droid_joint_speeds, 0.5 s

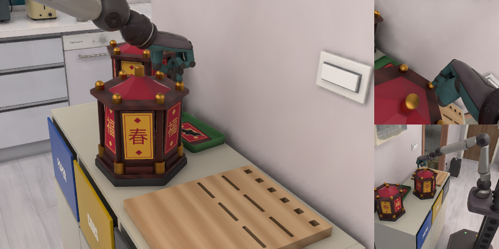R joints 18 16 15 100 16 12 -23, 633 -20 1136, 29 1 -96, 96 4 29, 0, tips 21 44 80, 17 49 125, 6 44 74, -10 40 66, -22 39 60. Torso joints 699. Base. Camera 155 -830 1450, 48 77 -42, 85 -52 2

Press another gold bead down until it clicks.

[-0.05, -0.07, -0.06, -0.06, -0.04, 0.12, 0.07, 1.00, 0.000, 0.000, 0.000, 0.000, -0.003, -0.001, 0.000, 0.000, 0.000, 0.000, 0.000, 0.000, 0.000, 0.000, 0.000, 0.000, 0.000, 0.000, 0.000]
